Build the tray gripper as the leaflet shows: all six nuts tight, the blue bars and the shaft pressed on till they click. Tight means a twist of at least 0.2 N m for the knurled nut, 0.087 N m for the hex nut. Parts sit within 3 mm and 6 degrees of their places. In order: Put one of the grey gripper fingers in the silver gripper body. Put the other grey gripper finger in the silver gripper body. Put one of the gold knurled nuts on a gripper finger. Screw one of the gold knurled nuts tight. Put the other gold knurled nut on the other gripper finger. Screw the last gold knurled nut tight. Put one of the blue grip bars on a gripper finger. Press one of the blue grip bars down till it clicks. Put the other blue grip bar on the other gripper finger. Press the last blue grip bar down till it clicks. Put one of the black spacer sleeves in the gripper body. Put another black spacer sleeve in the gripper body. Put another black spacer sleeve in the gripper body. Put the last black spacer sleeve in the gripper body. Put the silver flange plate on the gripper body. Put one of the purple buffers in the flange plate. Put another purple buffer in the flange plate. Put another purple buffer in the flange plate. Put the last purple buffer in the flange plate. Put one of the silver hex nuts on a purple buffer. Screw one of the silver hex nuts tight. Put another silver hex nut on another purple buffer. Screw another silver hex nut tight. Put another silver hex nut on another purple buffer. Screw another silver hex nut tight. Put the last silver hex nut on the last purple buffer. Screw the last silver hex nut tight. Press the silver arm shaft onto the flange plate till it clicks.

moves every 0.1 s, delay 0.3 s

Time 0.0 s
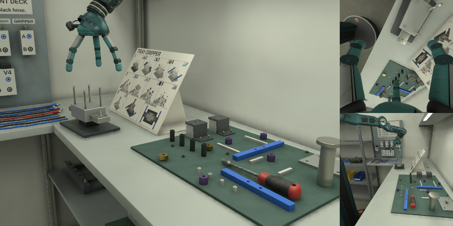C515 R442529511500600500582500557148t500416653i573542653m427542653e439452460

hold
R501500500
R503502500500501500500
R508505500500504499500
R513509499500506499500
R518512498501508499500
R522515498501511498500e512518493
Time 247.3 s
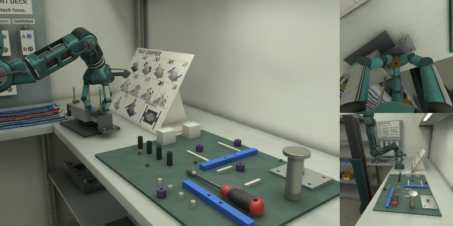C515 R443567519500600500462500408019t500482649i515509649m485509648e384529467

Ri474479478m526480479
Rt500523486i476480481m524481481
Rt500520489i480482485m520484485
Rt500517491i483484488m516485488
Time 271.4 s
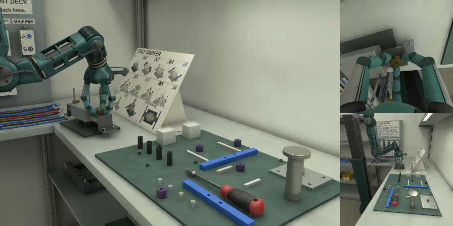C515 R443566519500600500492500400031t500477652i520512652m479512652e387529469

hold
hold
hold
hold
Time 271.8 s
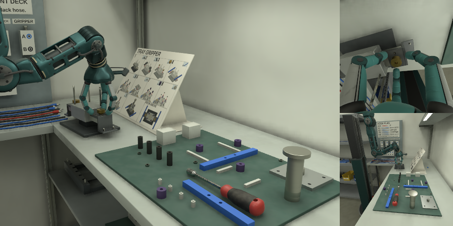C515 R443566519500600500492500400049t500467652i528516653m471517653e387529469

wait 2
Rt500505500i495497500m505497500
Rt500511500i490494500m510494500
Rt500511500i490494500m511494500
Rt500512500i489494500m511494500
R500500500500501500500t500512500i490494500m511494500
R500500500500503500500t500504499i494497498m506497498
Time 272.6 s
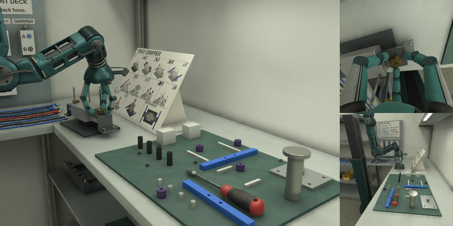C515 R443566519500600500492500400037t500474652i523513653m477513653e387529469

R500501500500515500500t500512493i482490489m518489488
R500501500500529500500t500523484i469482475m532482474
R500500501500537500500t500530479i464479467m538478466
R500499501500536500500i465480469m536479468
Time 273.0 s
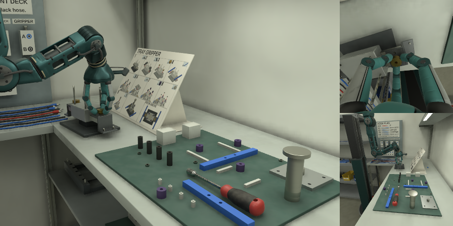C515 R443566519500600500488500401022t500481653i516509653m483510654e387529469

R500498502501524499500t500529481i466480470m536479469
Ri466480471
Rm535479470
hold
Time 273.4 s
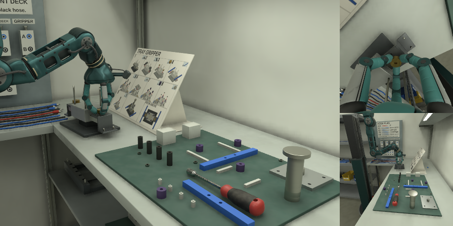C515 R443567519499600500443499418019t500482651i514508651m485509651e383529467

R501498502500500500500t500523487i473484480m528483479
Rt500508497i490494495m511494495
Rt500499500i500500501m500500501
R500499501t500499500i501500500m499500500
R500499501500497500500t500498499i501500499m499501499
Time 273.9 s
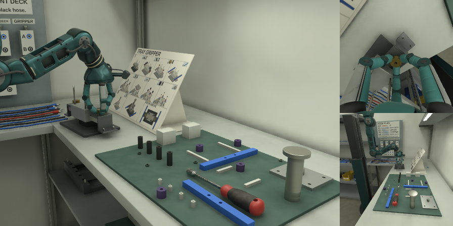C515 R443567519500600500440500420019t500482651i515508651m485509651e383529466

R500500501500484500500t500498500i501501499m499501499
R501500501500470500500t500497500i502501499m498501499
R501500500500463500500
R500500500500464500500t500499500
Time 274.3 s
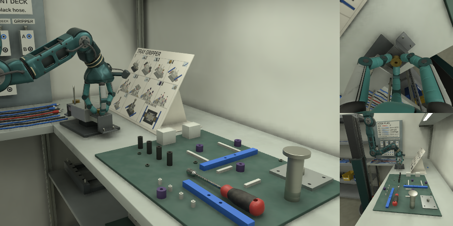C515 R443566519500600500441500419024t500479651i517510652m482510652e383529466

R500500500500476500500i502501500m497501500
Rt500499501i503502501m497502501
Rt500498501
hold
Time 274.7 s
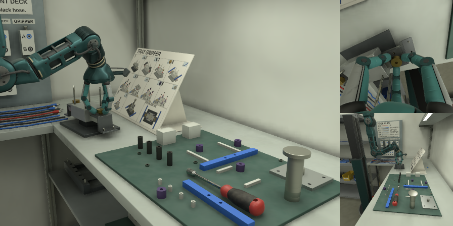C515 R443566519500600500483500401028t500477651i519511651m481511652e386529469

Rt500502500i498499500m502499500
Rt500508500i493496500m507496500
Rt500511500i490494500m510494500
Rt500506500i495497500m505497500
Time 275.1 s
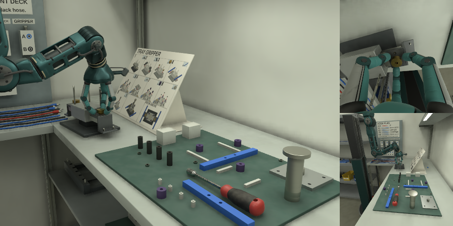C515 R443566519500600500492500400033t500475652i522512652m478513652e387529469

Rt500508496i490494494m511494494
R500501500500501500500t500520487i475485481m526485481
R500500500500503500500t500523485i471483477m529483477
R500499500500515500500t500521488i474485481m526485481
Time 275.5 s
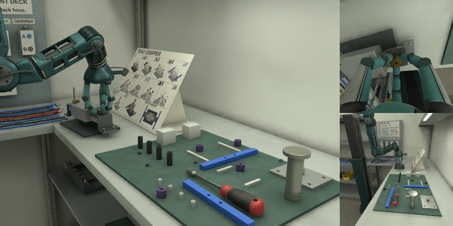C515 R443566519500600500492500400022t500481653i517510654m483510654e387529469

R501499499500529500500t500521487i472484479m527484480
R501499499500537500500t500524485i469482475m530483476
R500499499500537500500t500527483i466480472m533481473
R500498500501524499500t500529481i465480470m535480470
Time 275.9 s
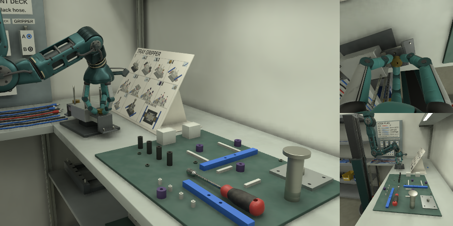C515 R443567520500600500483500401019t500483651i516509652m485509651e386529469

R500498500501510499500t500528482
R499498500
R499498500500501500500
Rt500521488i473484480m529483479
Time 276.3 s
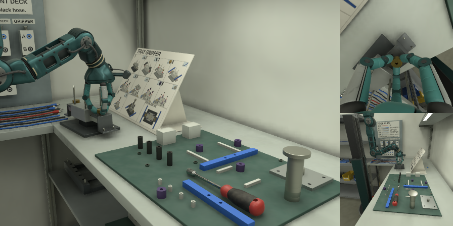C515 R443567519500600500442500419019t500483651i515509651m484509651e383529466

Rt500507497i490494495m511494495
R498498500500500500500t500499500i501500500m500500501
Rt500499500m499500500
R498499500500497500500t500499499i501501499m499501499
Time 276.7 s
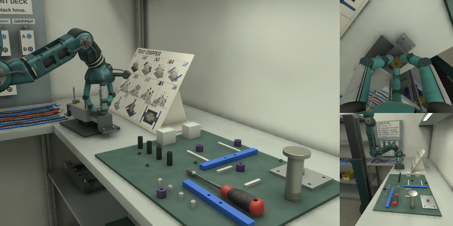C515 R443567519500600500440500420019t500484650i515508651m483510652e383529466

R499500500500485500500t500499499i501501499m498501499
R499500500500471500500t500497499i502501499m497502499
R500500500500463500500
R500500500500464500500t500498500
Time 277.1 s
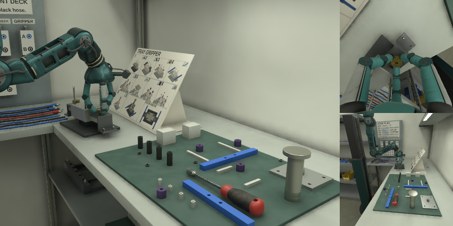C515 R443566519500600500442501419024t500481651i517510652m482511652e383529466

R501500500500477500500i502501501m499501501
Rt500499501i502501501
R500500500500498500500t500498501i502501501
Rt500497502i502501501
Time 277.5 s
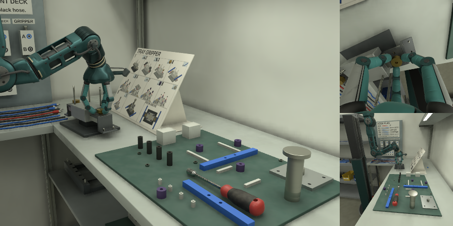C515 R443566519500600500484500401029t500478650i519511651m479512651e386529469

Ri502501501m499500500
Rt500500501i499499501m502499500
Rt500507500i494496500m507496500
R500500500500501501500t500512500i490494500m510494500
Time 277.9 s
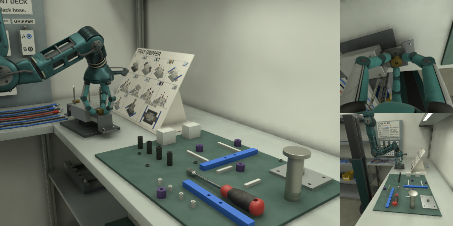C515 R443566519501600500492500400032t500476651i521512652m478513652e387529469

Rt500509500i493496500m508496500
Rt500506497i490494495m509495495
Rt500517488i475486482m524486482
R500501500500503500500t500528480i463479468m536480469
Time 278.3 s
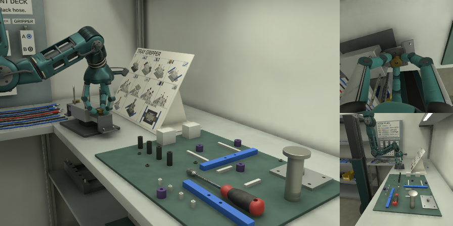C515 R443566519500600500492500400024t500480652i518510653m482510653e387529469

R500499501500515500500t500530480i463479468m536479469
R500498501500529499500t500529481m535480470
R500498501500537499500i465480470
R501498501500537499500m534480471
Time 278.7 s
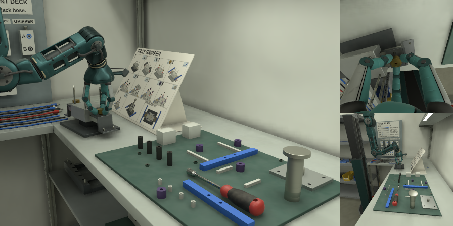C515 R443567519499600500490500401019t500482651i515509652m485509651e387529469

R501498502501524499500
R502498501501511500500
R502498500500503500500
hold
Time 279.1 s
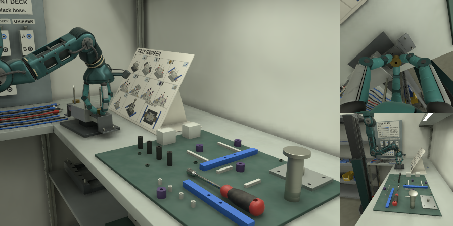C515 R442567519500600500448500415019t500481651i515509651m485509651e383529467

R501498499
Rt500521488i470482479m526485481
Rt500507497i489493495m510494495
Rt500499500i500500501m500500501
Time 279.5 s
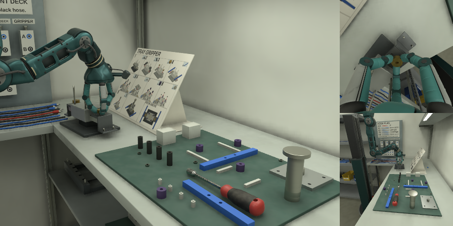C515 R442567520500600500441500420018t500483650i516509652m486508651e383529466

R501499499500500500500t500499500i501500500m499500500
R501500499500497500500t500499499i501501499m499500499
R500501499500485500500t500498500i502501499m499500499
R500500499500471500500t500497500i503502500m498501499
R500500499500463500500t500497500i502501500
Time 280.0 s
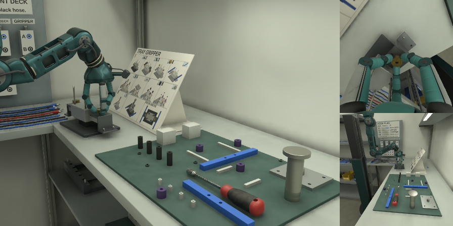C515 R443566520500600500440500420023t500481651i518510653m483510652e383529466

R501500500500464500500t500499500
R500500501500477500500t500499500i502501500m498501500
R500500500500490501500t500498501m497501501
R500500500500498501500t500497501i502501500
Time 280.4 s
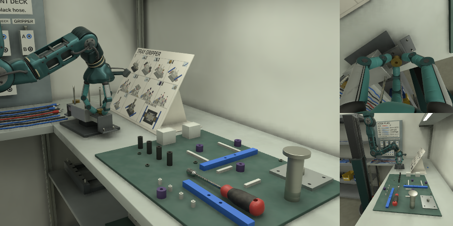C515 R443566519501600500471500404028t500478651i520512652m481511651e385529468

Rt500497501m498501501
Rt500500501i498499500m501499501
Rt500503501i496498501m503498501
Ri496498500m504498500
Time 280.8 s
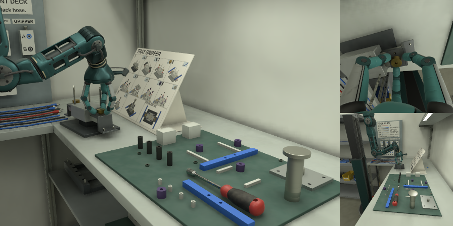C515 R443566519500600500492500400032t500476651i522513652m479512652e388529469

Rt500505500i496498500m505497500
Rt500505500i495497500m505497500
Rt500505500m502499500
R500500500500501500500t500500499i495497500m500500499
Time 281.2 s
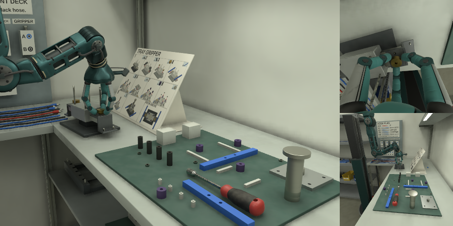C515 R443566519500600500492500400027t500478653i519511653m481511653e388529469

Rt500512494i485491491m517490491
Rt500522488i474485481m529483481
R499500500t500524487i472484478m531482478
R499499500500501500500i473484480
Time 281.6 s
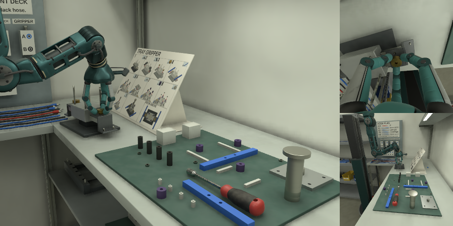C515 R443566519500600500491500400023t500480653i516509654m482510653e388529469

R499499500500505500500
R499499500500509500500t500525486i470483477m533481475
R499499500500512500500t500527483i467481473m536479471
R499499500500514500500t500530480i464480468m539477466
